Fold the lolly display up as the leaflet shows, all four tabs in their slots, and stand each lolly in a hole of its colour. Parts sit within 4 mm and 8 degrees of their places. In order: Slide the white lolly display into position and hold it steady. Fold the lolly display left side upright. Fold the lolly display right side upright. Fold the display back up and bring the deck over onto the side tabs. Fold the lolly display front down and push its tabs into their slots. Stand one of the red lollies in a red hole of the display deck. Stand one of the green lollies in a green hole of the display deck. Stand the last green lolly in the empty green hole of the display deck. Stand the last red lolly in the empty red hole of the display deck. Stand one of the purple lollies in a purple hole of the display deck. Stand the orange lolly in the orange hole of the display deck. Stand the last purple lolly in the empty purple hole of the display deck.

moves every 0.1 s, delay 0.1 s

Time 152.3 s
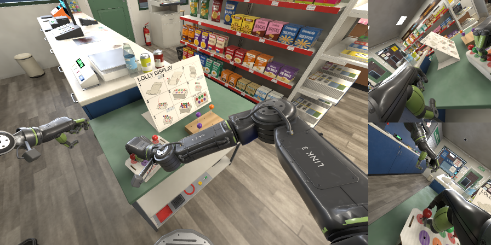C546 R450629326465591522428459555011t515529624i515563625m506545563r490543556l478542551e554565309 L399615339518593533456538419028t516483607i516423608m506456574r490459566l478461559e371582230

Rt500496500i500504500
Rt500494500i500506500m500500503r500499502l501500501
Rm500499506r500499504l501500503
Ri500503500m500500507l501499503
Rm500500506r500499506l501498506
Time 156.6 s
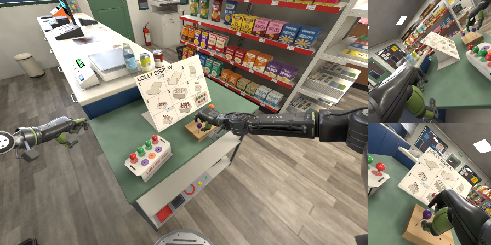C546 R519627367475592532444460572023t515520624i515573625m506543574r490540566l478539560e600558295 L399615339518593533456538419028t516483607i516423608m506456574r490459566l478461559e370582230

Rt500512500i500489500
Ri500489500
Rt500503499i500497499l501500499
Rt501505498i501496498m500500498r500501498l501501498
Rt501510497i501492497m500500497r500500497l501500497
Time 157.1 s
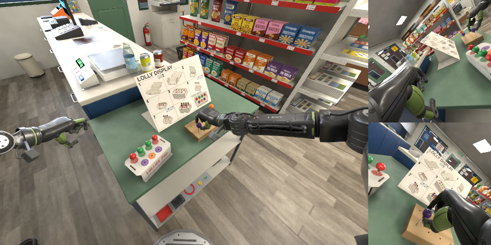C546 R519627367475592532444460572012t515528624i515566625m506543574r490540566l479539559e600558295 L399615339518593533456538419028t516483607i516423608m506456574r490459566l478461559e370582230

R500498499l501500497
R500494499i501491498m500500497r500500497l501500497
R501488499m500500497r500500497
R501479499t500509498m500500497r500500497l500500498
R501470499i501491498m500500497r500500497l500500498
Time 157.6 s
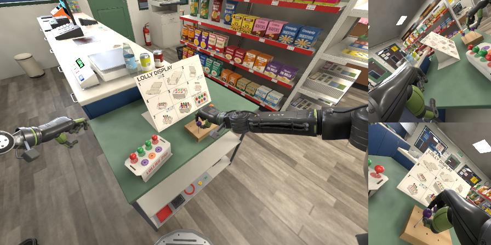C546 R519624367475592532444460572010t515529624i515565625m507544570r490540561l479539555e600556295 L399615339518593533456538419028t516483607i516423608m506456574r490459566l478461559e370582230

R501457499t500510498i501490498m500500497l500500498
R499449497500499500500t501510498m500500497r500501497l500501498e494449496
R487454490500497500500
R473467481500495500500m500500497l500501499
R462487474500493499500r499501499l500501499
